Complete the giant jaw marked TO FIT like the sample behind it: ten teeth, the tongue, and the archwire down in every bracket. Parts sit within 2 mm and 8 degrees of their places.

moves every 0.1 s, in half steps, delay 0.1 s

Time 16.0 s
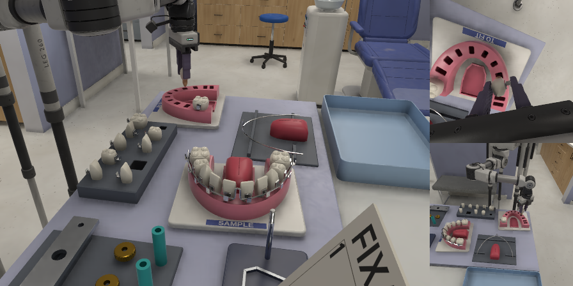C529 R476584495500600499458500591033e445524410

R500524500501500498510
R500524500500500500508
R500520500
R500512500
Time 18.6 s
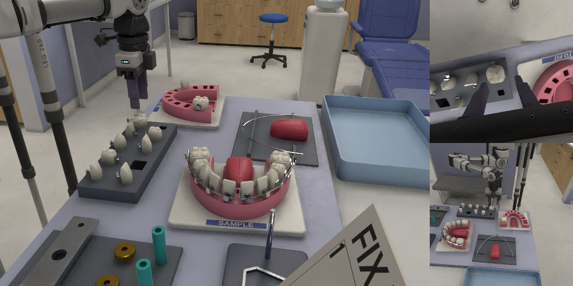C529 R453583440500600500516500599049e392524374

R497504493500502500500
hold
hold
R500514500
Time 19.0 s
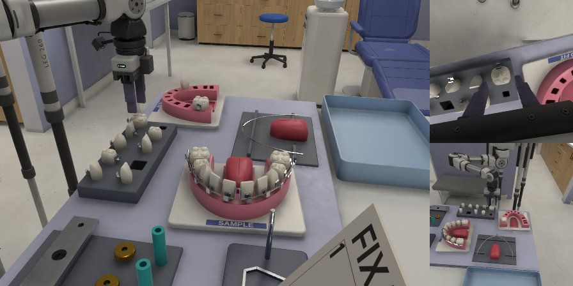C529 R453583440500600500517500599049e390524374

R500528500
R500540500
R500542500500502500500
R498536499
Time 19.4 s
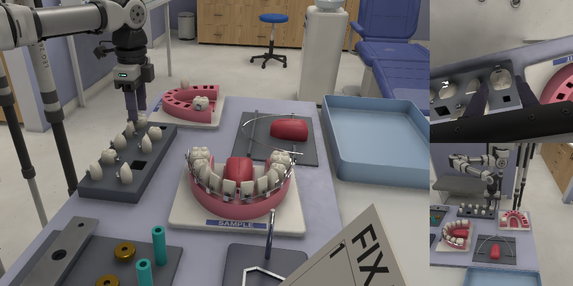C529 R453591440500600500517500598049e391528374

R500526500500500500492
R500514500
R500506500
hold
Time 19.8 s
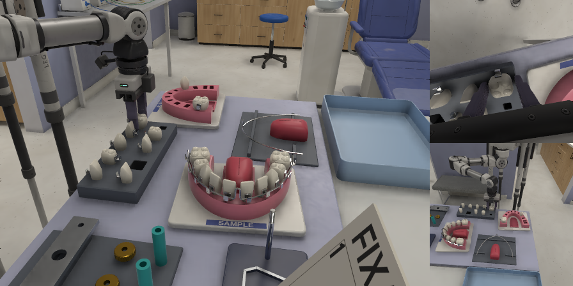C529 R453594440500600500517500599041e391530374

R500500500500500500492
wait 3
R500500500500500500492
hold
hold
R500484500
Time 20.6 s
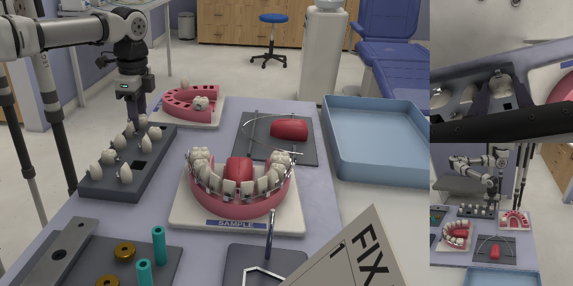C529 R453594440500600500517500599040e391530374

R500464500500502500500
R500442500500512500500e499476502
R500430500500522500500e501474503
R503424502499530502500e507462504
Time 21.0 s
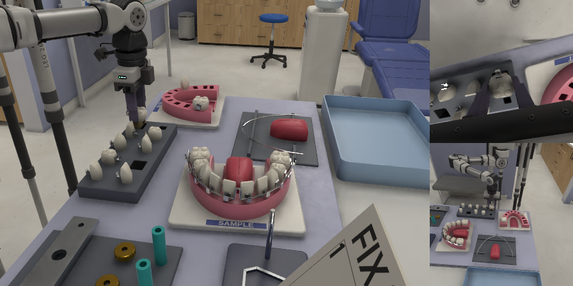C529 R453585440500600500522500597040e390525374

R509426511500536500500
R521440529500538500500
R533456547500538500500
R542476560500538500500
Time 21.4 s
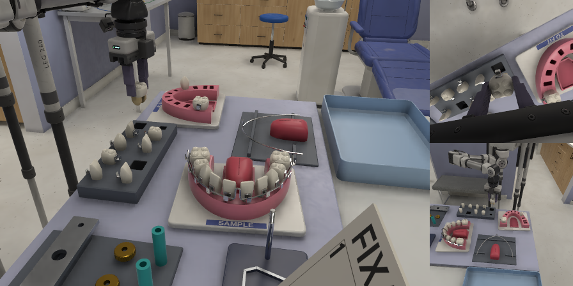C529 R457570445500600500549500587040e398516377

R548490564500538500500
R548498564500538500500
R547500566500538500500
R547500566501538498500
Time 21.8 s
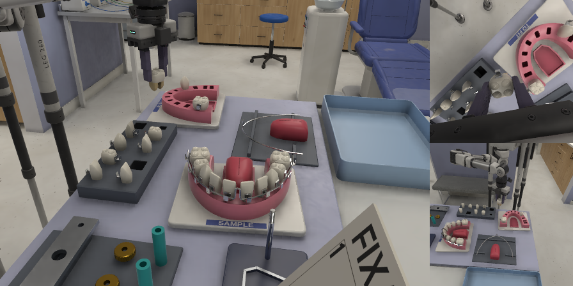C529 R466569457500600500568501573040e414512385

R547500566501538498500
R547500566500538500500
R547500566500538500500
R547500566500538500500
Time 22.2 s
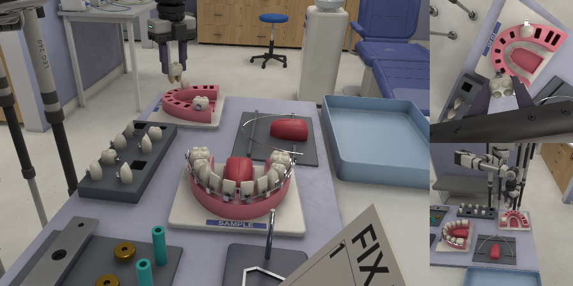C529 R477569473499600500587501549040e429509396

R547502566501538498500
R547504566501538498500
R547506563499538497500
R547508563498538499500
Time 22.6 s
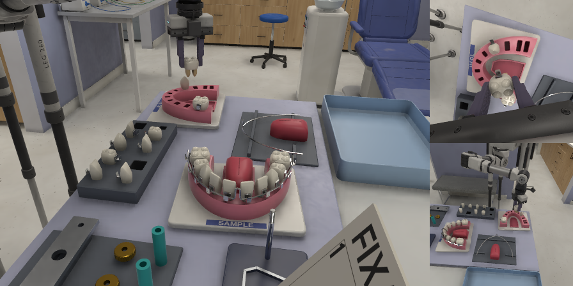C529 R485570485500600500596500526040e440508408

R543512561500536500500
R536514551500530500500
R525514534501522498500
R512508518
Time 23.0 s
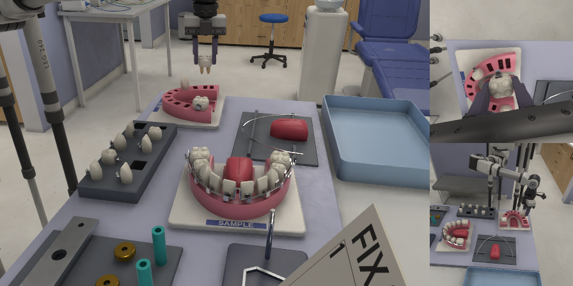C529 R494573497500600500600500501040e447508419

hold
R502500501500500500500
hold
R500500500
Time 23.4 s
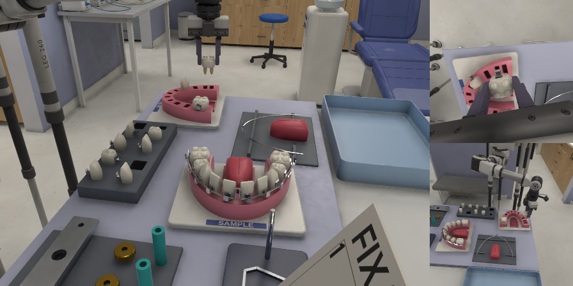C529 R495573497500600500600500500040e448509420

R498500499
R498512499
R500526500500502500500
R500542500
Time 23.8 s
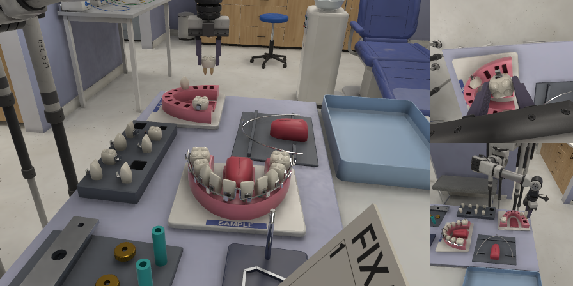C529 R494576497500600500600500499040e448510419

R501550498500502500500
R500544500
R500534500
R499526502
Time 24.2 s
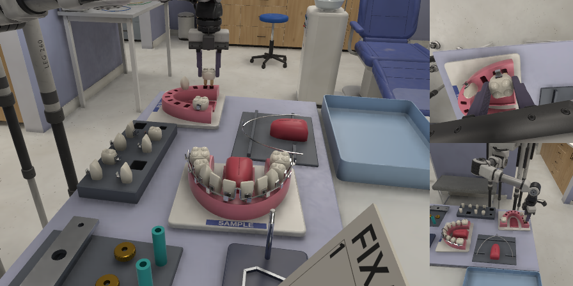C529 R495584497500600500600500498040e449514419

R500524500500500500510
R500522500500500500508
R501520498
R498512499
